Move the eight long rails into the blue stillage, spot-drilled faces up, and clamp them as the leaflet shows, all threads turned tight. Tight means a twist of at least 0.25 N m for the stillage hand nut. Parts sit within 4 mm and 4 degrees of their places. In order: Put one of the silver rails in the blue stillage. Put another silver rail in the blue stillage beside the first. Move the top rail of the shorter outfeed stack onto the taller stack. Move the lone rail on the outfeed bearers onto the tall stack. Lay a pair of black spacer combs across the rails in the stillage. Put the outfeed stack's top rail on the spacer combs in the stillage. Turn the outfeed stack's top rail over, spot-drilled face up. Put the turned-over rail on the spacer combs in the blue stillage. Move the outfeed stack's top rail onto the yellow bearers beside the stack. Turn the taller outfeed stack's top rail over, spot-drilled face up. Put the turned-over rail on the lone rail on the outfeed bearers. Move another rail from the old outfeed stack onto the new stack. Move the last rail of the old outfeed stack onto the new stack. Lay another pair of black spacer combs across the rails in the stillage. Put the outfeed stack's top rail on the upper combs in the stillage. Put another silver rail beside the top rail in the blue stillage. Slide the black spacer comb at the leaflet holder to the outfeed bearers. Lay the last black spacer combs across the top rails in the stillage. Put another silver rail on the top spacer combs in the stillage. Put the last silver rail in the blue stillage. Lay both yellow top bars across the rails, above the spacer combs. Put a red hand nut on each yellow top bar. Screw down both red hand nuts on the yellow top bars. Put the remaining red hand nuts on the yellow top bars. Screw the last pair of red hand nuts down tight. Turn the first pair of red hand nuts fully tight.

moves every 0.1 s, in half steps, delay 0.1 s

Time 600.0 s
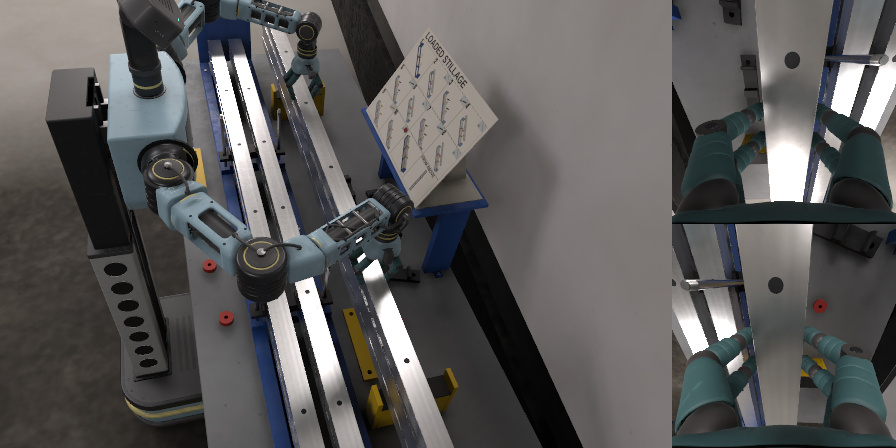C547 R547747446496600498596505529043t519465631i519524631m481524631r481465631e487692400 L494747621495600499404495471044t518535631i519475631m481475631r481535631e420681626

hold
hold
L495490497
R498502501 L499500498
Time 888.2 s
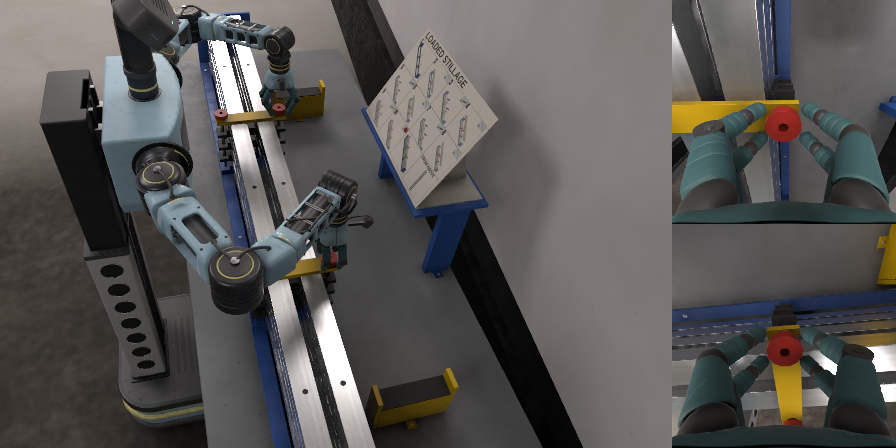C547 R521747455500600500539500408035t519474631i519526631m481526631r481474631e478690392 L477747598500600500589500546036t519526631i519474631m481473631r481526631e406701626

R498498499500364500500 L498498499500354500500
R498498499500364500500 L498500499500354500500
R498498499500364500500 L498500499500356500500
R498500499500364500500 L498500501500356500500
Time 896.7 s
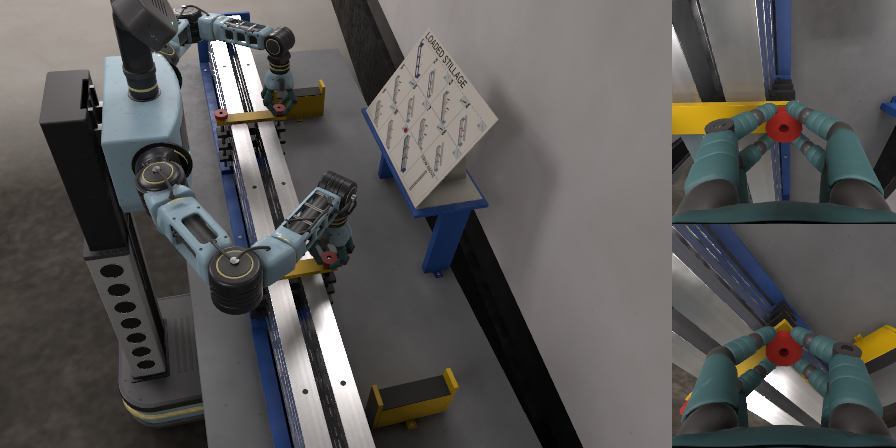C547 R521747455500600499592500461013t519484630i519514630m481517630r481484630e478689392 L477747599500600499597500525007t522509629i519485630m481485630r481515631e406701626

hold
L499498498502504499500
hold
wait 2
L499498498500530500500
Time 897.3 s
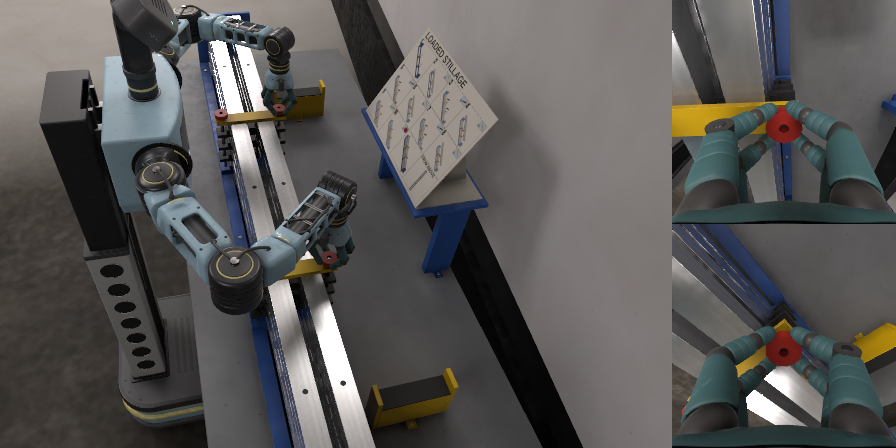C547 R521747455500600499592500461013t519485630i519514630m481517630r481484630e478689392 L477747599500600500597500524007t522509629i519485630m481485630r481516631e406701626

L499498498500552500500
L499498498500552500500
hold
L501496496
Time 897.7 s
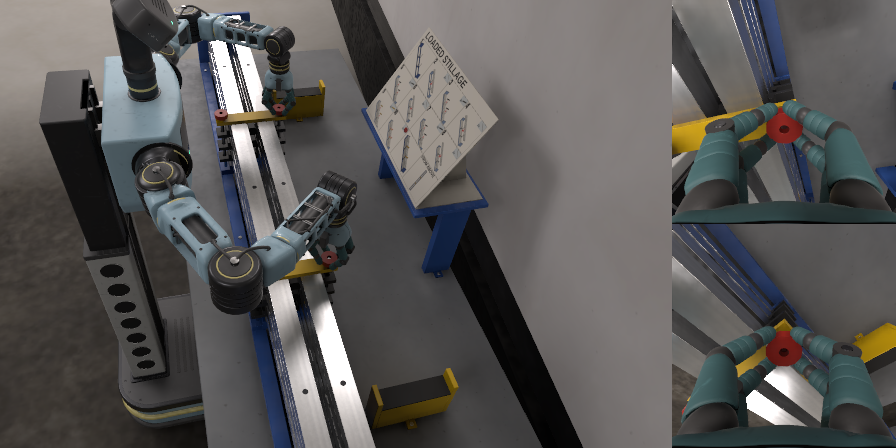C547 R521747455500600499592500461013t519485630i519514630m481517630r481484630e478690392 L477747599500600499600500502004t522506628i519486629m481486630r481517631e406701626

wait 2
Ri500485493 Lt497497498i500515494m500515493r500481492
Rt499504498i500492496m500489496r500510496 Lt497502500i500508497m500509496r500488495
Rt499495501i500504500m500501500r500498500 Lt497513502i500496500m500496499r500501498
Rt499489501i500513501m500509501r500489501 Lt497520503i500487501m500487501r500510500
Rt499488501i500514501m500510501r500487501 Lt497523503i500486501m500486501r500510500
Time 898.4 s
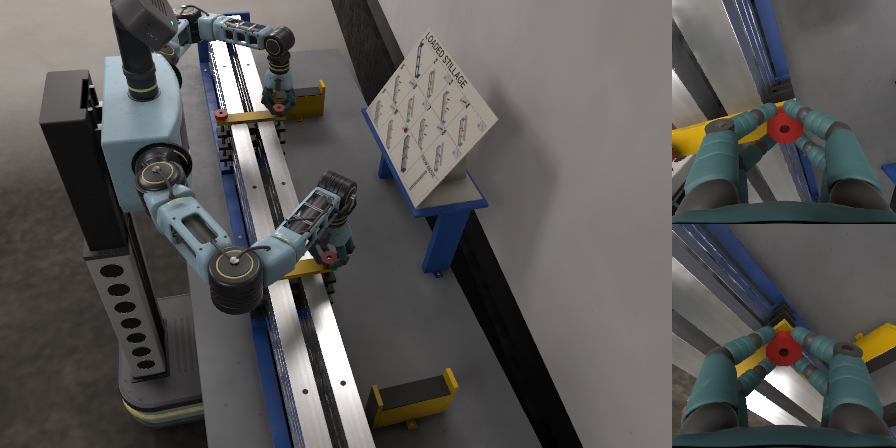C547 R521747455500600499592500461018t519481630i519516630m481519630r481483630e478689392 L477747599500600500600500501011t522511629i519484630m481483630r481519630e407701626

Rt500491501i500513501m500509501r500487501 Lt497516501i500488501m500488501r500509501
Rt500497500i500506500m500504500r500493500 Lt498505501i500495501m500495501r500504501
Ri500501500r500498500 Lt499500500m500499500
R498492499500498500500r500501500 L496494501
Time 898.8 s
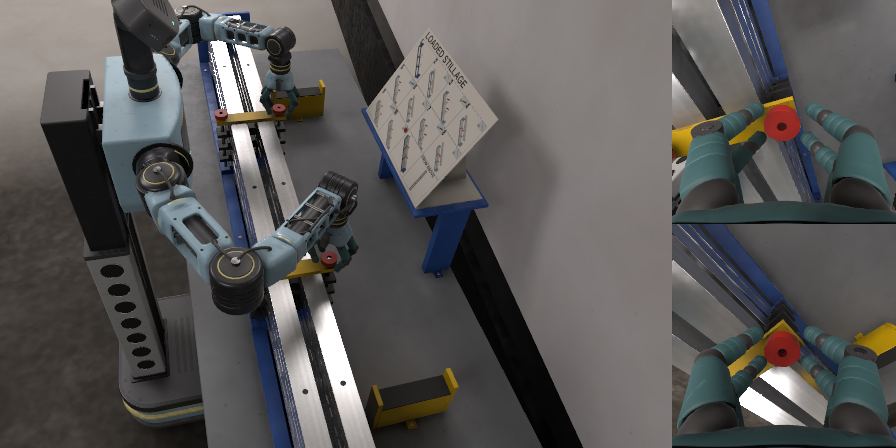C547 R521747455500600500592500460041t519472631i519529631m481528631r481471631e478689392 L478747598500600500600500499043t518530631i519471631m481471631r481528631e407701626

R505468495500490500500 L498470501500492500500t500499500i500501500
R517444487500480500500 L501446504500480500500
R535442478500462500500 L502448508500460500500
R551460469500446500500 L503466512500444500500
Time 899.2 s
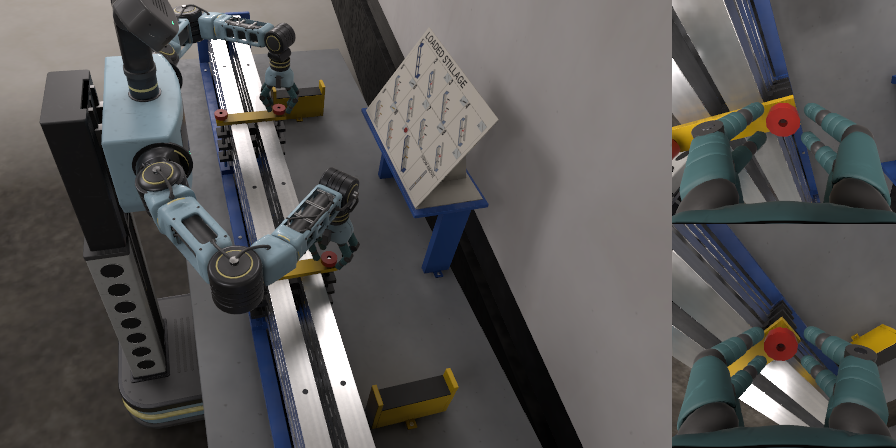C547 R523742454500600500594500466040t519472631i519529631m481528631r481472631e478688392 L478742599500600500600500505041t518528631i519472631m481472631r481528631e407700626

R562476462500434500500 L506486513500434500500e504492501
R566486461500430500500 L506494513500428500500
R566488461500430500500e515488515 L506496513502428499500
R560488462499434498500 L504498513502426499500
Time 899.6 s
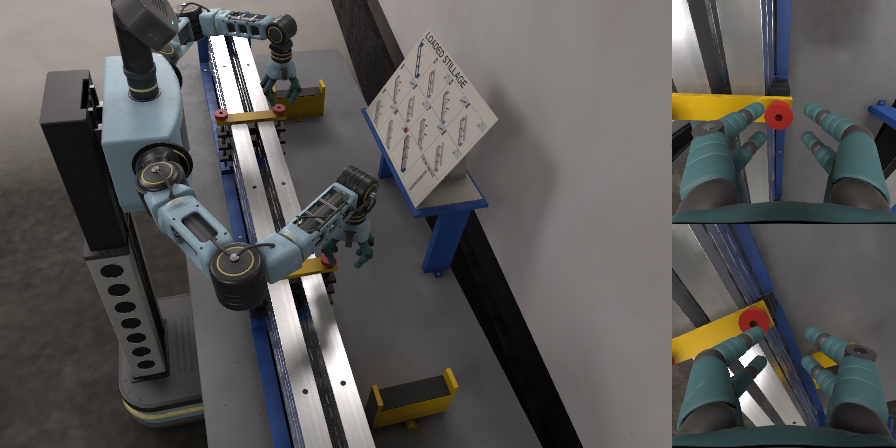C547 R533738448499600500600501502040t519472631i519529631m481528631r481472631e480687394 L479739601500600500591500542041t518528631i519472631m481472631r481528631e408699626

R544490473499452498500 L504498515500428500500
R524494483499472498500 L504496515500428500500
L506496515500428500500
R501498498 L506496513500428500500
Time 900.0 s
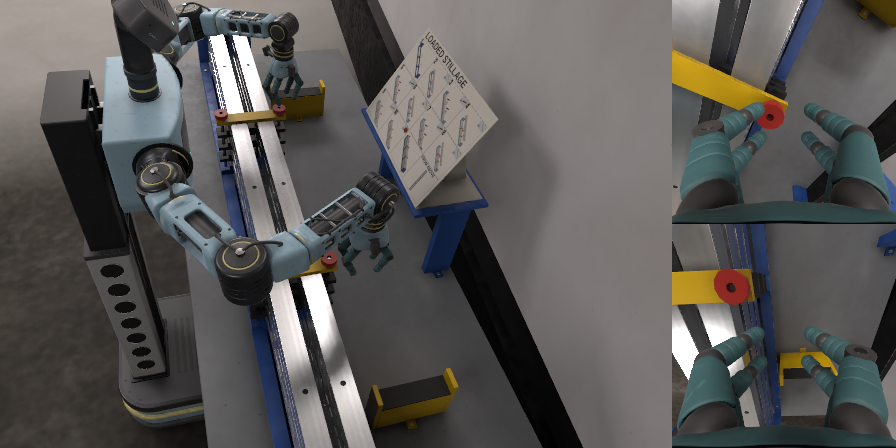C547 R540736444500600500596500528040t519472631i519529631m481528631r481472631e481686395 L480739603500600500566500575041t518528631i519472631m481472631r481528631e408699626

L506498513500426500500
L506498513500426500500
L506496515500428500500
L506496515500428500500
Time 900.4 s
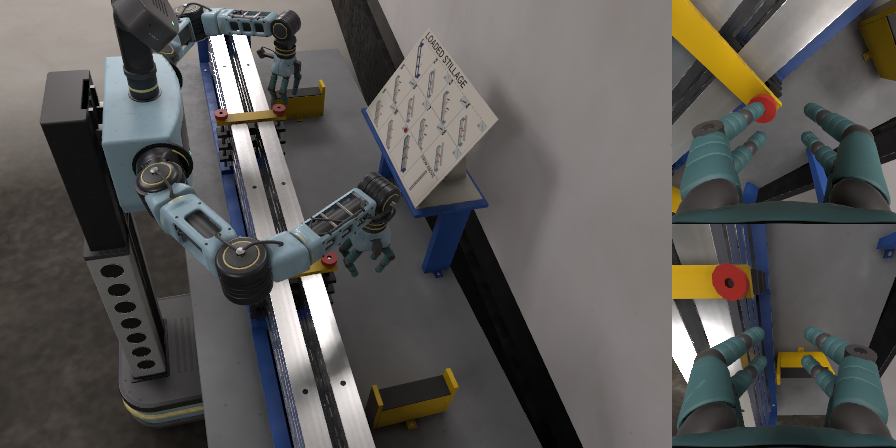C547 R540736444500600500596500529040t519472631i519529631m481528631r481472631e481686395 L481738606500600500529500596041t518528631i519472631m481472631r481528631e409699626

L504496513500428500500
L504496513502428499500
L504496513502428499500
L506496515500428500500
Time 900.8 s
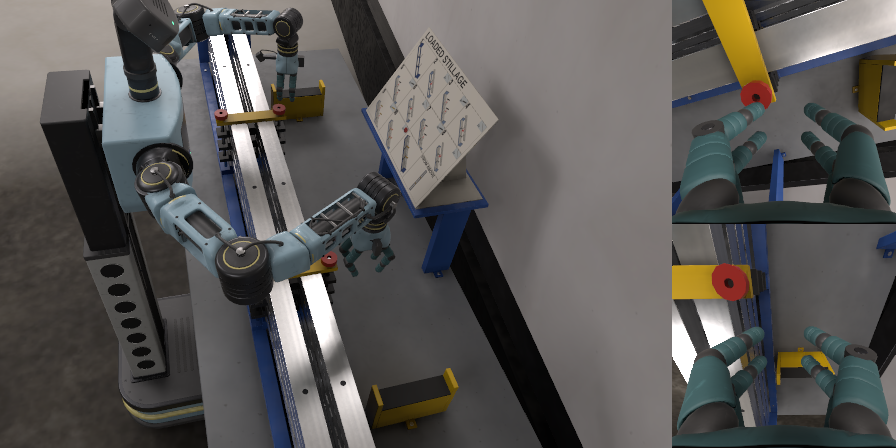C547 R540736444500600500596500529040t519472631i519529631m481528631r481472631e481686395 L482738608500600500488500599041t518528631i519472631m481472631r481528631e410700626

L506498515500426500500
L506498515500426500500e508494500
L504498513502426499500e504492501
L504496513502428499500e502498499
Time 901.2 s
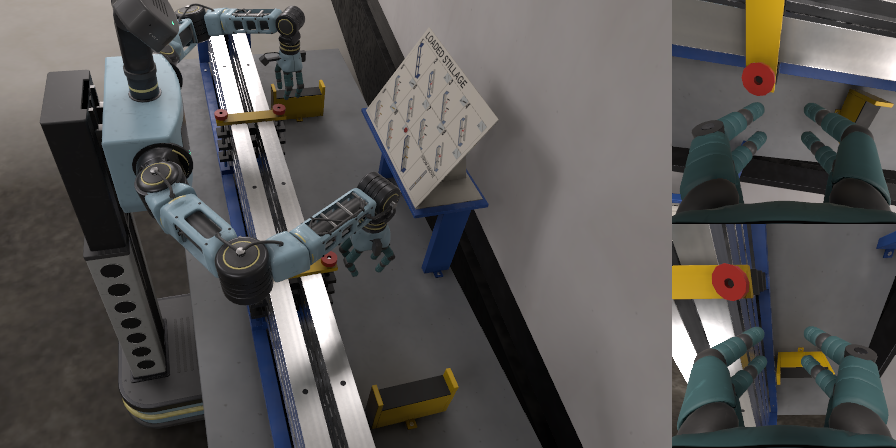C547 R540736444500600500596500529040t519472631i519529631m481528631r481472631e481686395 L484738611500600500448500586041t518528631i519472631m481472631r481528631e411699626

L504496513499428498500e506502498
L506496513499428498500e506504498
L506496515500428500500e510500499
L506496515500428500500e512500499
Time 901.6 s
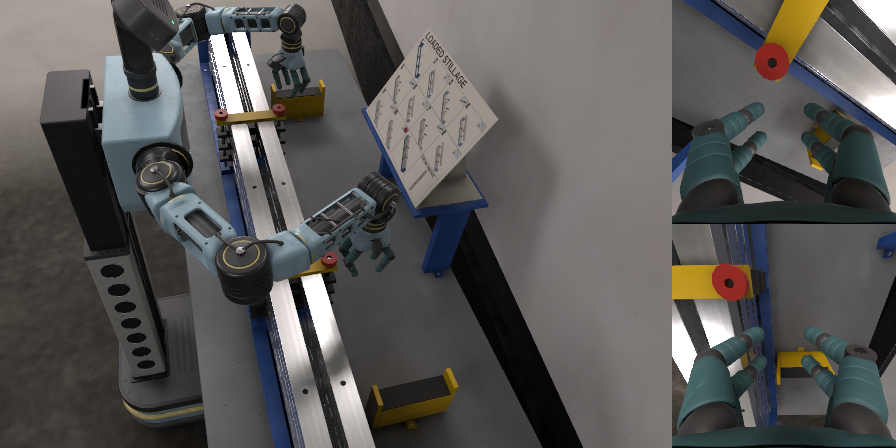C547 R540736444500600500596500529040t519472631i519529631m481528631r481472631e481686395 L485737613500600500418500557041t518528631i519472631m481472631r481528631e411699626

L506496515500428500500
L504498513500426500500
L504498513500426500500
L504496513502428499500
